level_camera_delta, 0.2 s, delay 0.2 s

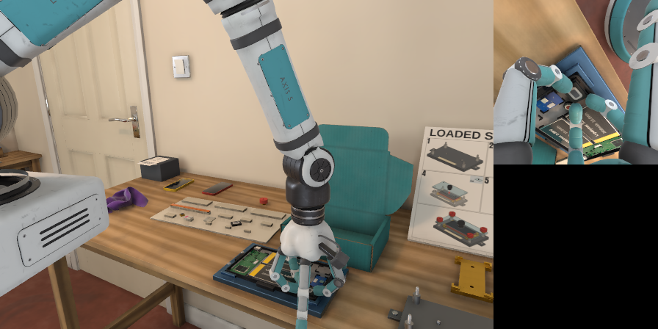R 99 422 586, 0 100 0, -85 0 53, 26, tips 0 -21 132, 105 -34 136, 12 17 132, -13 17 132, -106 -35 134. Base. Camera 442, -1 27 96, 100 4 0

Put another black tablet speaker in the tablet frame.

R500500500500500500507t500496500i505498496m502502500r498503500l496499497 B500500500
